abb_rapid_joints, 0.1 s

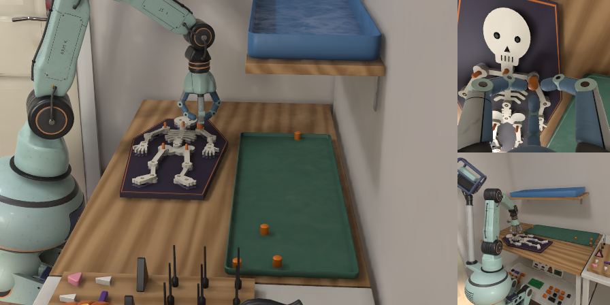R joints -21 -2 115 -6 54 44, 376 129 55, 1 1 -100, 94 -35 0, 26, tips 0 -21 133, 18 10 132, -18 11 132. Torso joints 28. Base. Camera 561 -1755 745, -5 92 -38, 100 6 1
MoveAbsJ [-20.9,-2.5,115.2,-5.6,53.6,44.2], vmax, fine, tool0;
g_MoveTo 26.0;
Set_thumb [0.0,-20.9,132.6];
Set_index [18.2,10.4,132.4];
Set_middle [-18.3,10.6,132.3];
Set_torso [28.1];
Set_base [0.0,0.0,0.0];

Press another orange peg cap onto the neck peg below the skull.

MoveAbsJ [-20.3,-1.2,111.9,-5.3,55.7,43.4], vmax, fine, tool0;
g_MoveTo 26.2;
Set_thumb [0.0,-21.0,132.7];
Set_index [17.6,10.1,132.5];
Set_middle [-18.4,10.7,132.3];
